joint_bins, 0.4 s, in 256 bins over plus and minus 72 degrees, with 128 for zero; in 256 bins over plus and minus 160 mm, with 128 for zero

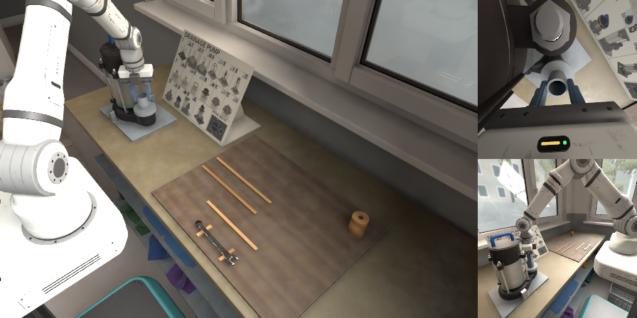R joints -42 42 96 0 41 -11, 488 380 130, 1 1 -100, 79 -61 0, 39. Torso joints 563. Base. Camera 45 -650 809, 49 55 -68, 74 -67 -1

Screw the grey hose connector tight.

128 128 128 128 128 58 126 128 128 128 128
